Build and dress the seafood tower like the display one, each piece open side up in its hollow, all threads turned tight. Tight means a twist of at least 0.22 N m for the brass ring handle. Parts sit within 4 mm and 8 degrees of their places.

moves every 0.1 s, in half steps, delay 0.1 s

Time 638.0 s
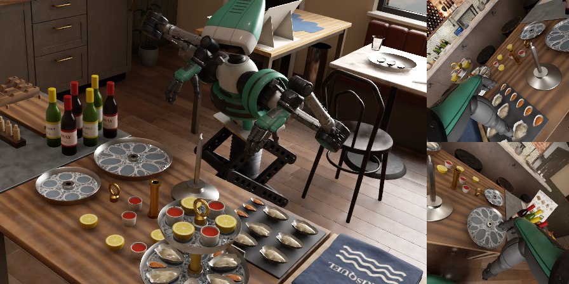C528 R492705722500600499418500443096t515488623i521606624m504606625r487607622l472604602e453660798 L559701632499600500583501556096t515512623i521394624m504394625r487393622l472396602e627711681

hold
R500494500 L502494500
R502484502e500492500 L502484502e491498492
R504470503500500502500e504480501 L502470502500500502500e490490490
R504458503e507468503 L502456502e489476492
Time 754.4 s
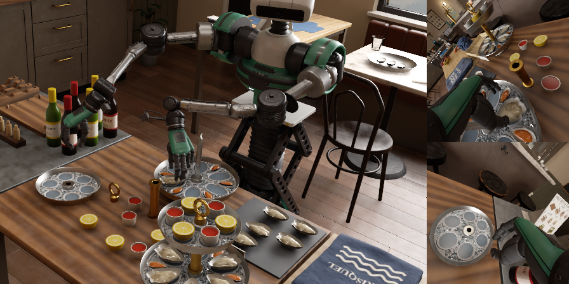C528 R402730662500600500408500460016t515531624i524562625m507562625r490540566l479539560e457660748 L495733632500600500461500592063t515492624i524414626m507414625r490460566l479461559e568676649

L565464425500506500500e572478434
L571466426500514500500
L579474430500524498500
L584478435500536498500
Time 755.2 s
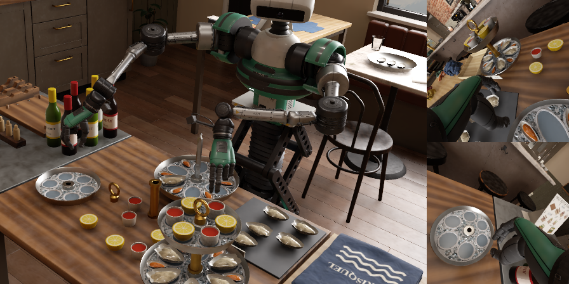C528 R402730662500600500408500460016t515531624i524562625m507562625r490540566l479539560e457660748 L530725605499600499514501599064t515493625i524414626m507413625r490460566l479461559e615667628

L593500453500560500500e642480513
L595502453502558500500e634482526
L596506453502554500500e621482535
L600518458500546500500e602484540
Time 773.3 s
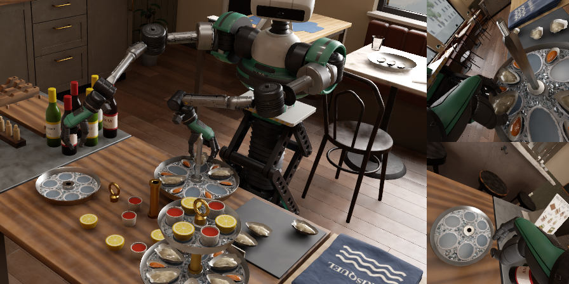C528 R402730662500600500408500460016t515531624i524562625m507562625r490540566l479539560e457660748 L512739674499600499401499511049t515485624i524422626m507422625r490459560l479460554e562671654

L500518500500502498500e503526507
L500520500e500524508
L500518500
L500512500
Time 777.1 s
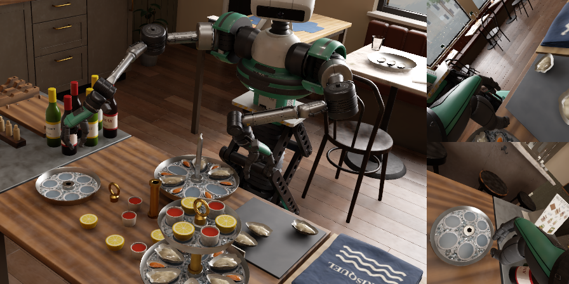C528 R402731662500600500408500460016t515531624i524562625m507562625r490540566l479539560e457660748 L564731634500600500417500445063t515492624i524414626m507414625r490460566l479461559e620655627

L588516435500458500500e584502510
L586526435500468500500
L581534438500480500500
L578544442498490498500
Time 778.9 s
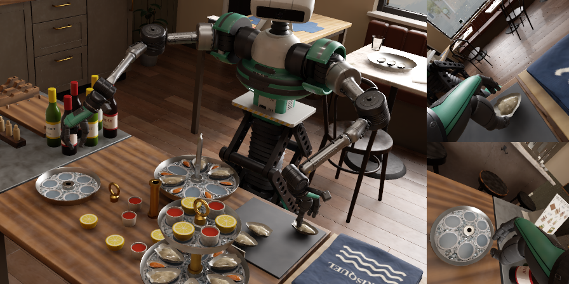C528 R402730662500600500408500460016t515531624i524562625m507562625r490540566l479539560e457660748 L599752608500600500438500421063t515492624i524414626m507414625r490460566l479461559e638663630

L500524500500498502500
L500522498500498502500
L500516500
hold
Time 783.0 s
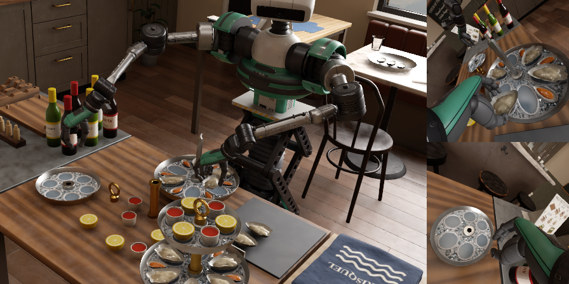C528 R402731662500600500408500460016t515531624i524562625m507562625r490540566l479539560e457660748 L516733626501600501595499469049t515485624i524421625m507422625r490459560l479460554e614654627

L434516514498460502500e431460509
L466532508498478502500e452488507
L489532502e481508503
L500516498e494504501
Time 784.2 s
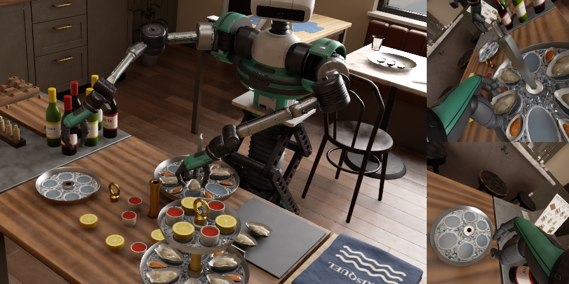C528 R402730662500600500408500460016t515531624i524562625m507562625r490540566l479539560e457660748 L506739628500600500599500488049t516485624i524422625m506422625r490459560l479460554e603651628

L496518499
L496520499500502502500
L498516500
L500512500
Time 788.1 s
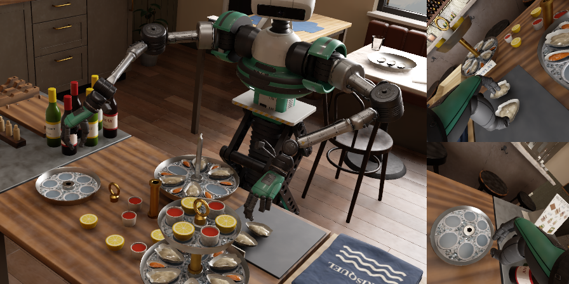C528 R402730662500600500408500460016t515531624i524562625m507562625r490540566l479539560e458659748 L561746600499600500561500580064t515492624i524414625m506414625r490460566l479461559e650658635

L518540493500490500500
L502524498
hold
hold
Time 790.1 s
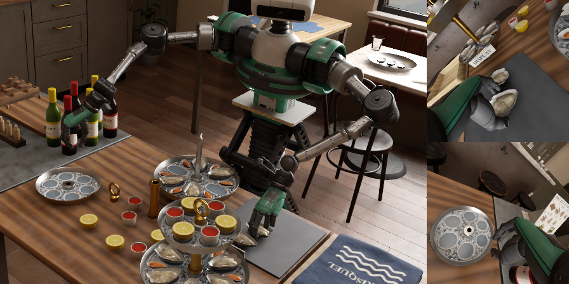C528 R402730662500600500408500460016t515531624i524562625m507562625r490540566l479539560e457660748 L563757599500600500556500583063t515492624i524414625m506414625r490460566l479461559e646661633

Li500505500m500505500
Lt500495500i500505500m500505500
Lt500496500i500505500m500505500
Lt500496500i500505500m500505500
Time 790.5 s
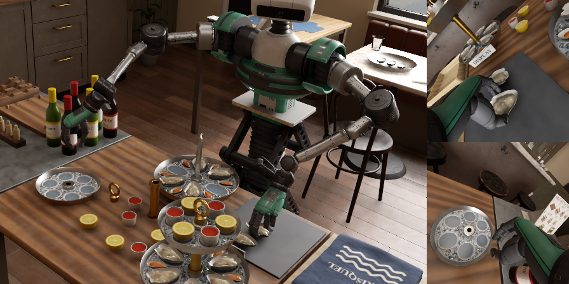C528 R402730662500600500408500460016t515531624i524562625m507562625r490540566l479539560e457660748 L563757599500600500556500583051t515486624i524420625m506420626r490460566l479461559e646661633

Lt500499500i500501500m500501500
Lt500495499m500501499r500499498l500500499
Lr500500497l500500497
Lt500494500i500503500m500503500
Lm500503500r500500497l500500498
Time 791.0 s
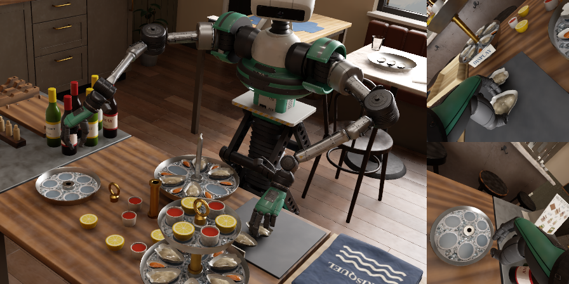C528 R402730662500600500408500460016t515531624i524562625m507562625r490540566l479539560e457660748 L563757599500600500556500583050t515485624i524420626m506421625r491460564l479460557e646661633

Lm500504500l500499498
hold
L500496500r499499498
L500476502
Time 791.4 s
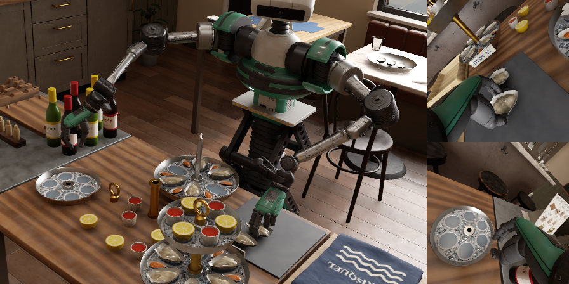C528 R402730662500600500408500460016t515531624i524562625m507562625r490540566l479539560e457660748 L563757599500600500556500583049t515485625i524422626m506422626r490460561l479460555e646661633

L495452505
L482428517
L469418535
L456420551500502500500
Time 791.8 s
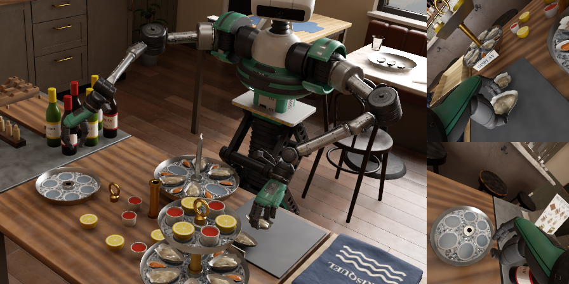C528 R402730662500600500408500460016t515531624i524562625m507562625r490540566l479539560e457660748 L560746602500600500556500583049t515485625i524422626m506422626r490459560l478459555e649658635

L444432560e474478487
L434454571500502500500e451482478
L428474578500504500500e432490475
L423488581e417498474
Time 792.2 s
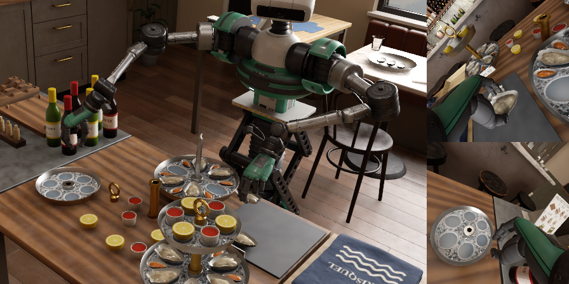C528 R402730662500600500408500460016t515531624i524562625m507562625r490540566l479539560e457660748 L548734616500600500558500582049t515485625i524422626m506422626r490459560l478459555e640654631

L423496581500502500500e409502476
L428502578500502500500e408506482
L435510571500502502500e414512490
L459524545500502502500e440518497
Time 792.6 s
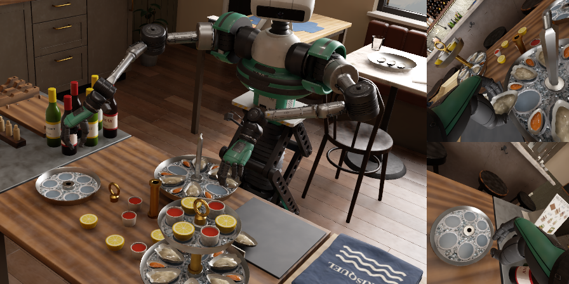C528 R402731662500600500408500460016t515531624i524562625m507562625r490540566l479539560e457660748 L532733632500600500559500581049t515485625i524422626m506422626r490459560l478459555e621656627

L482534521e467520500
L497526506e490516500
L502510500e498504500
hold
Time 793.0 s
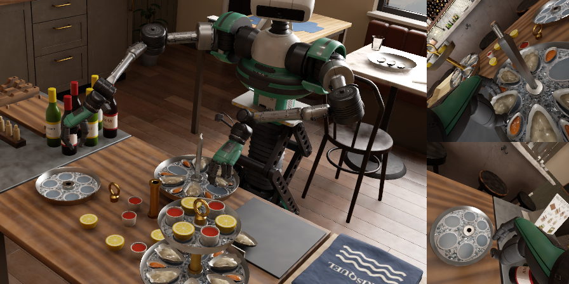C528 R402731662500600500408500460016t515531624i524562625m507562625r490540566l479539560e457660748 L528739637499600500560501580049t515485625i524422626m506422626r490459560l478459555e617658627

Lt501495499i499502499m500502499l500500499
hold
hold
hold
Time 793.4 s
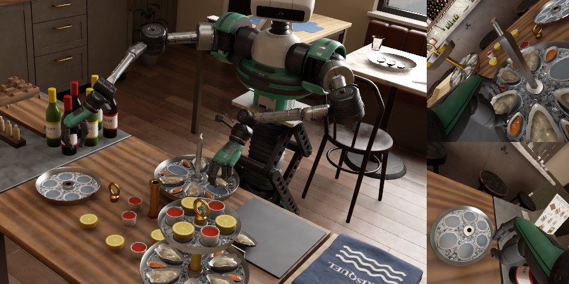C528 R402730662500600500408500460016t515531624i524562625m507562625r490540566l479539560e457660748 L528739637499600500560501580049t516485624i524422625m506422625r490459560l478459554e617658627

L498504498
L496510497
L496516497500502498500
L496520497
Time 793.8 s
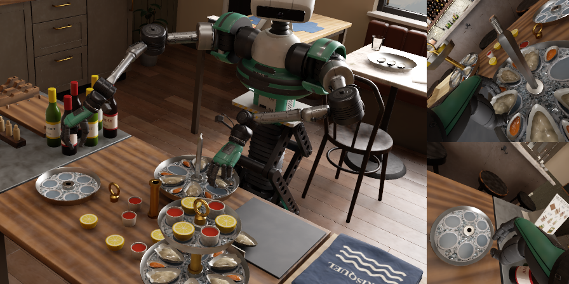C528 R402730662500600500408500460016t515531624i524562625m507562625r490540566l479539560e457660748 L528741636500600500560500580049t516485624i523422625m506422625r490459560l478459554e616659627

L498518500
L500512502
L500504500
hold
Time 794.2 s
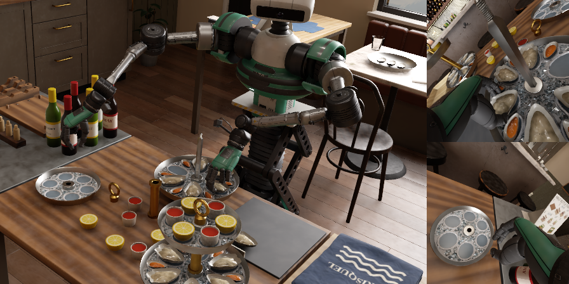C528 R402730662500600500408500460016t515531624i524562625m507562625r490540566l479539560e457660748 L527744636500600500560500580049t516485624i523422625m506422625r490459560l478459554e615661627

hold
Lt500496500i500502500
Lt500499500i500501500m500501500
L500496500t500501500i500499500m500499500
L500494500t500501500i500498500m500498500
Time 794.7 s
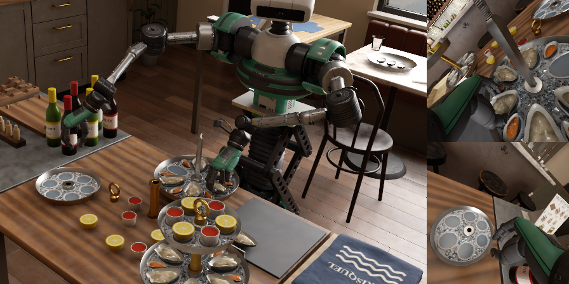C528 R402730662500600500408500460016t515531624i524562625m507562625r490540566l479539560e457660748 L527744636500600500560500580050t516486624i524421625m506421625r490459560l478459554e615661627

L500484500t500502500i500498500m500498500
L502474500i500498500m500498500
L500472500r500500502l500500502
L500476502r500501503
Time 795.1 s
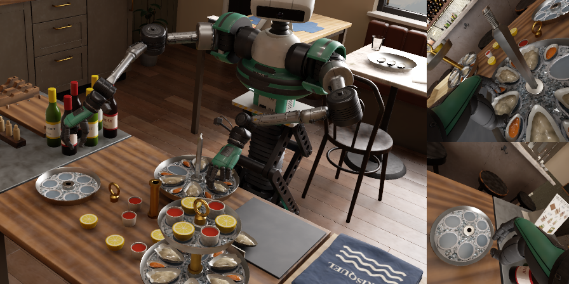C528 R402730662500600500408500460016t515531624i524562625m507562625r490540566l479539560e457660748 L527739636500600500560500580054t516488624i524419625m506419625r490459560l478459554e616659627

L502484500m500499500
Lr500501503l500500502
Lt499500500
Lr500500502
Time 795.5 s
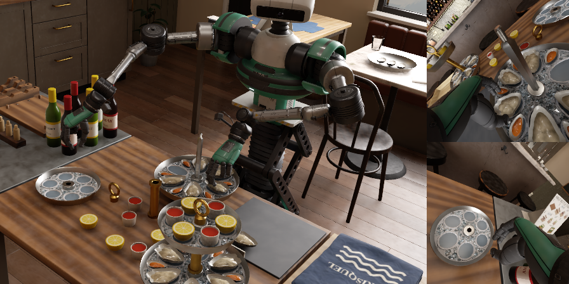C528 R402730662500600500408500460016t515531624i524562625m507562625r490540566l479539560e457660748 L527737636500600500560500580055t515488624i524419625m506418625r490461564l478459557e617658627

Ll501500501
Lr500499502
hold
Ll500501501
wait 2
L507500483t500505500i500495500m500495500l501501501e510490500
L516498460
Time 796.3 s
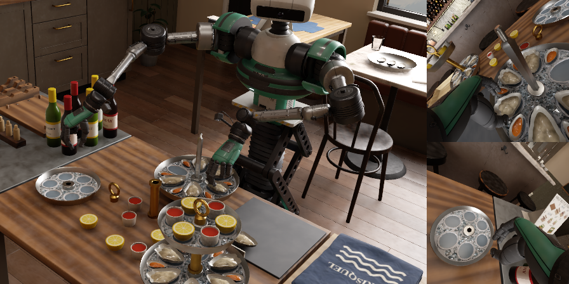C528 R402730662500600500408500460016t515531624i524562625m507562625r490540566l479539560e457660748 L528737635500600500560500580057t515489624i524417625m506417625r490460566l478461559e618657627

L526498438
L535500425m500499500
L539498416
L540498410e551490508
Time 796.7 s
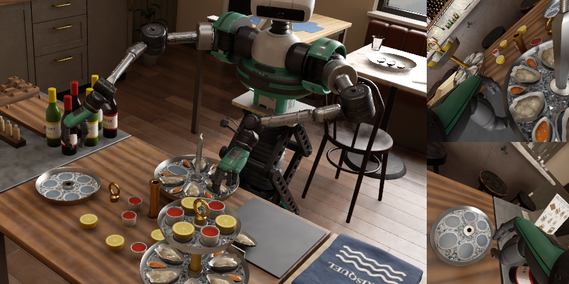C528 R402730662500600500408500460016t515531624i524562625m507562625r490540566l479539560e457660748 L534737620500600500560500580064t515493624i524414625m506414625r490460566l479461560e628656628

L540500408502502502500e545488509
L538504409
L537514411
L537526415
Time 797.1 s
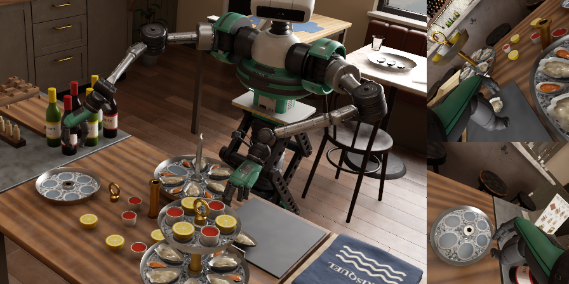C528 R402730662500600500408500460016t515531624i524562625m507562625r490540566l479539560e457660748 L542738600499600501561500579064t515493624i524414625m506414625r490460566l479461560e635655629

L535540425
L528550440
L515548464e486514497
L507540485e484510497
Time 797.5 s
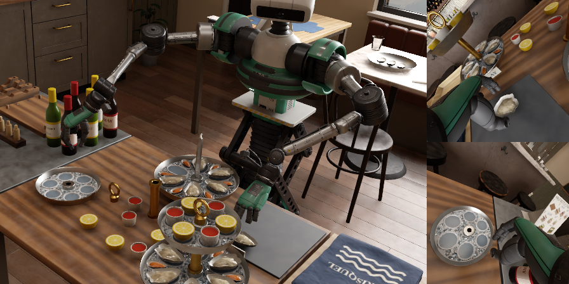C528 R402730662500600500408500460016t515531624i524562625m507562625r490540566l479539560e457660748 L548748587499600501561500579064t515493624i524414625m506414625r490460566l479461560e635659629

L503522496
hold
hold
hold
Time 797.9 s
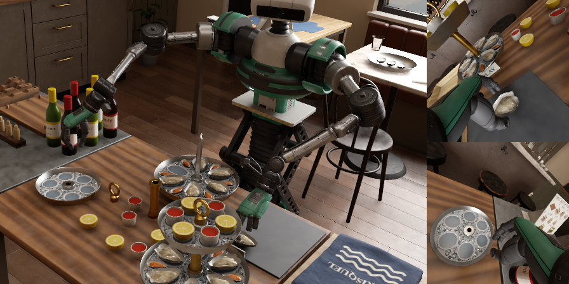C528 R402730662500600500408500460016t515531624i524562625m507562625r490540566l479539560e457660748 L549751587499600500561500579064t515493624i524414625m506414625r490460566l479461560e633659629

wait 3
L498506502
L498514502
L498522500
L498524500498500498500
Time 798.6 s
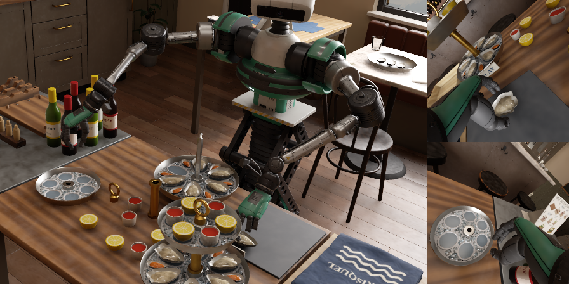C528 R402730662500600500408500460016t515531624i524562625m507562625r490540566l479539560e457660748 L548753587499600501561500579064t515493624i524414625m506414625r490460566l479461560e632661629

L498522500
L500516500
hold
hold
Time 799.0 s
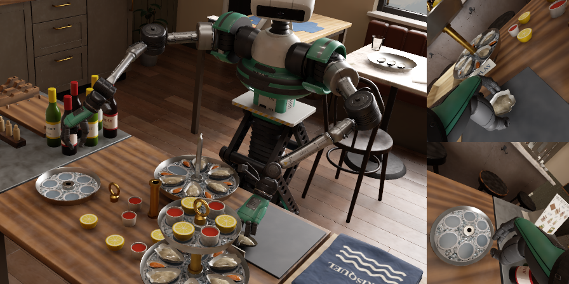C528 R402730662500600500408500460016t515531624i524562625m507562625r490540566l479539560e457660748 L548757586500600500561500579064t515493624i524414625m506414625r490460566l479461560e631663629

hold
Lt500495500i500506500m500505500
hold
Lt500495500i500506500m500505500
Lt500496500i500505500m500505500
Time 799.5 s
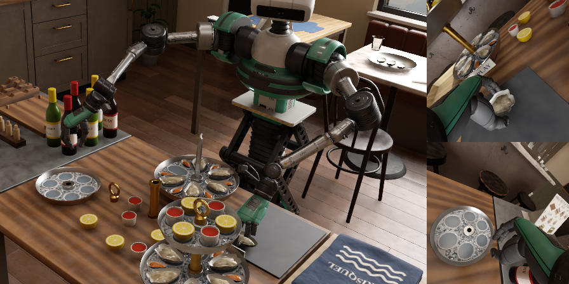C528 R402730662500600500408500460016t515531624i524562625m507562625r490540566l479539560e457660748 L548757587500600500561500579056t515489624i524419625m506418625r490460566l479461560e631663629

Lt500496500i500505500m500505500
L500500500t500501500i500499500m500505500
Lm500505500
Lt500499500i500500501m501500500
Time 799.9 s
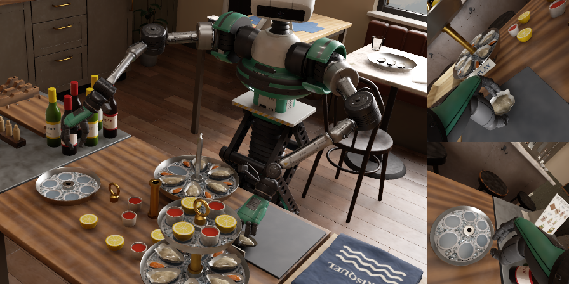C528 R402730662500600500408500460016t515531624i524562625m507562625r490540566l479539560e457660748 L548757586500600500561500579052t515489624i524421625m506423625r490460566l479461560e631663629

Lt501493499i500503500m500501499r500500498l500500499
Li500504500r500500497l500500498
Lt500494500m500503500r500500497l500500497
Li500503500r500500497
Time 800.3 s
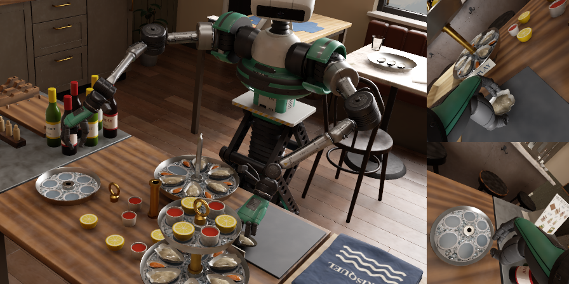C528 R402730662500600500408500460016t515531624i524562625m507562625r490540566l479539560e457660748 L548757586500600500561500579050t515487624i524421625m506423625r490460564l479461558e631663629

Lr500500497l501499498
Lm500503499l501499498
Lr500499498l500499498
L500488502
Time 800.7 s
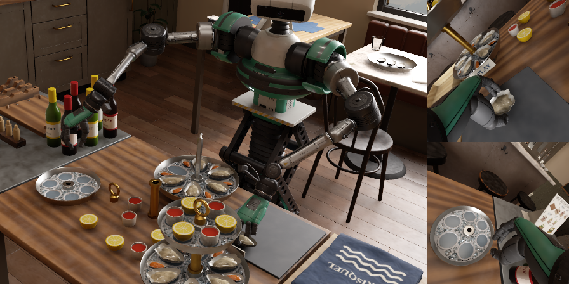C528 R402730662500600500408500460016t515531624i524562625m507562625r490540566l479539560e457660748 L548757586500600500561500579049t515487624i524422626m506424625r490459561l479460555e631663629

L497466504
L485446513500496502500
L463436532500492502500
L446436549500488500500e475476493
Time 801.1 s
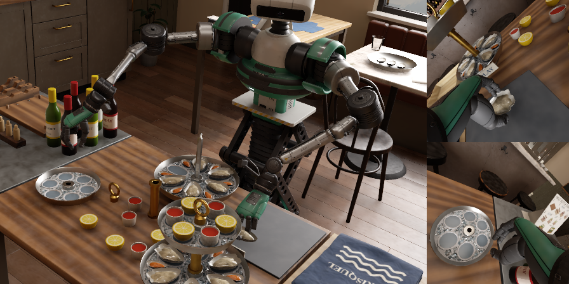C528 R402730662500600500408500460016t515531624i524562625m507562625r490540566l479539560e457660748 L546750589499600500559501581049t515487624i524422626m506424625r490459560l478460554e632660629

L434438557500486498500e455476491
L428444559500488498500e447480492
L422448558500490500500e440484493
L420458558500494500500e432488495
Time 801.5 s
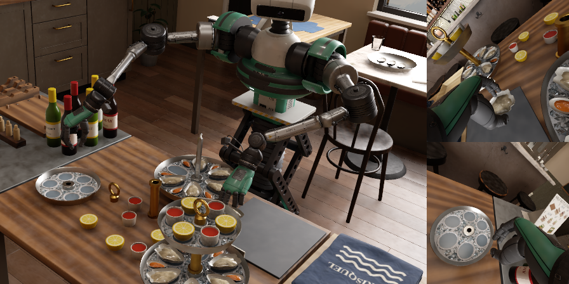C528 R402731662500600500408500460016t515531624i524562625m507562625r490540566l479539560e457660748 L529736602500600500551500586049t515487624i524422626m506424625r490459560l478460554e621655627

L416458555e425488500
L416460555e424486504
L419466562500504500500e425490508
L422470569500510500500e431490511
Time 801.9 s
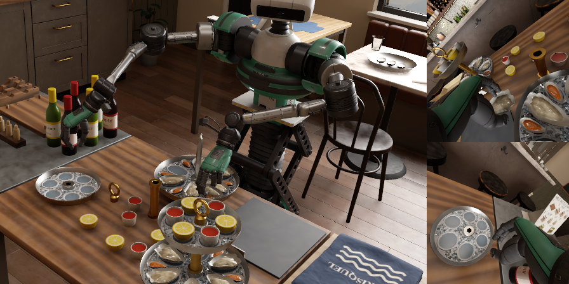C528 R402730662500600500408500460016t515531624i524562625m507562625r490540566l479539560e457660748 L514729613500600500550500586049t515487624i524422626m506424625r490459560l478460554e606653628

L425468573500514502500e434490514
L430472576500516502500e436494516
L434474579500516500500e439494519
L441482584500514500500e441498521
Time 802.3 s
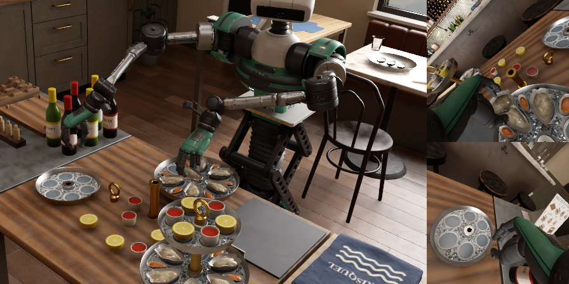C528 R402731662500600500408500460016t515531624i524562625m507562625r490540566l479539560e457660748 L496722631500600500560500580049t515487624i524422626m506424625r490459560l478460554e592651631

L452496593502510502500e443500524
L467516598
L486532597500500500500
L501548592500496500500
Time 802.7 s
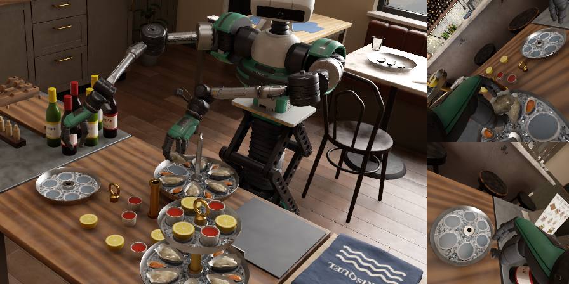C528 R402730662500600500408500460016t515531624i524562625m507562625r490540566l479539560e457660748 L489723649499600500563500577049t515487624i524422626m506424625r490459560l478460554e580653636

L509556581500494500500
L509556561500494500500e467528522
L506552532e479522516
L502536511
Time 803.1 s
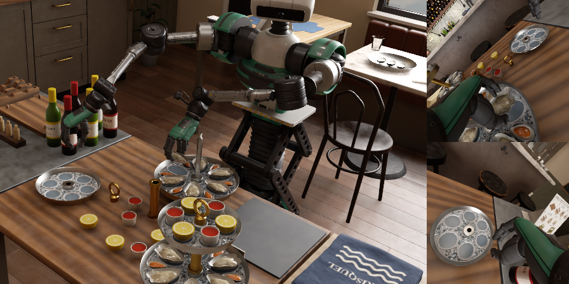C528 R402730662500600500408500460016t515531624i524562625m507562625r490540566l479539560e457660748 L490735664499600500560500580049t515487624i524422626m506424625r490459560l478460554e573659641

L502516502
hold
hold
hold
